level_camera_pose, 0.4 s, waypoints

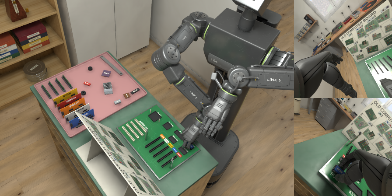R 249 1172 675, 0 100 0, -74 0 -68, 18, tips 13 22 104, 20 53 106, 5 52 105, -8 35 51, -18 34 45. L 266 872 596, 0 100 0, 61 0 79, 81, tips 13 10 103, 18 -89 104, 3 -90 105, -11 -90 102, -24 -88 86. Base. Camera 1202, 3 78 63, 100 -4 0
R562793419500600500426500432018t500500500i500500500m500500500r500500500l500500500 L566718399500600500561500579081t500500500i500500500m500500500r500500500l500500500 B500500500

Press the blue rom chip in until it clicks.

R563790420500600500421500438007t500506500i500495500m500496500r500499505l500499505
